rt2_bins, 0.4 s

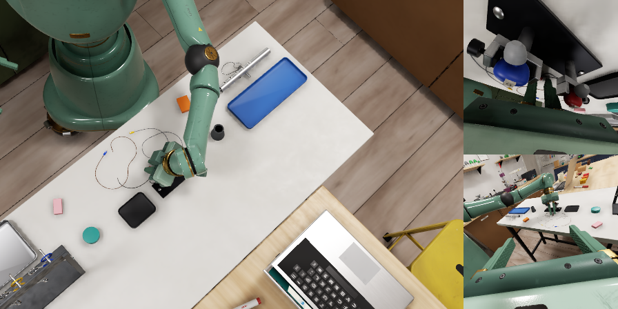R 440 -152 188, 28 92 -26, 94 -32 -10, 110. L 612 192 16, -25 -48 -84, 89 -47 0, 15. Camera 1118 216 1510, -33 13 -94, 10 99 10

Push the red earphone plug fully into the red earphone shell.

0 128 128 128 128 128 128 0 129 130 128 129 128 128 220
